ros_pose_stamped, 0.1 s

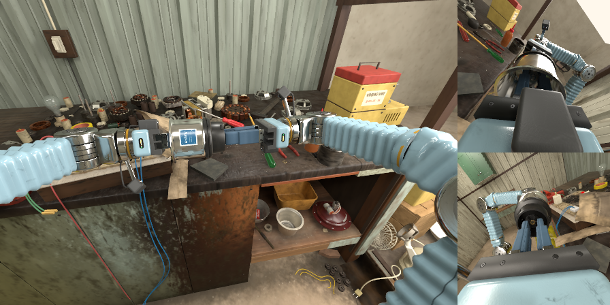R 443 -89 190, 0 100 -1, 97 0 -24, 17. L 443 -17 194, 8 -100 -5, -87 -10 49, 20. Camera 59 -16 417, 81 -15 -57, -18 -98 0
right_pose: {position: {x: 0.4430, y: -0.0887, z: 0.1905}, orientation: {x: -0.557, y: -0.439, z: -0.435, w: 0.555}}
right_gripper: {position: 0.0167}
left_pose: {position: {x: 0.4429, y: -0.0167, z: 0.1942}, orientation: {x: 0.640, y: -0.339, z: 0.371, w: 0.581}}
left_gripper: {position: 0.0202}

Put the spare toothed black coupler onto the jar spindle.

right_pose: {position: {x: 0.4428, y: -0.0888, z: 0.1914}, orientation: {x: -0.432, y: -0.564, z: -0.559, w: 0.427}}
left_pose: {position: {x: 0.4432, y: -0.0168, z: 0.1941}, orientation: {x: 0.711, y: -0.184, z: 0.203, w: 0.648}}
left_gripper: {position: 0.0108}
